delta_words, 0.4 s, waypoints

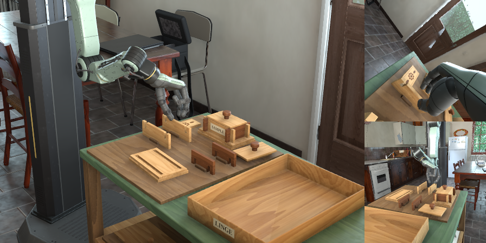R -23 817 1973, 24 94 -22, 78 -5 63, 26, tips 19 33 148, 31 79 150, 8 79 150, -13 48 80. Base. Camera 913, 0 39 92, 100 0 0

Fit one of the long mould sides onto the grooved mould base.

R right 2 down 19 away 1 tipaway 0 close 10t500505500i500495500m500493500r500500500 B500500500
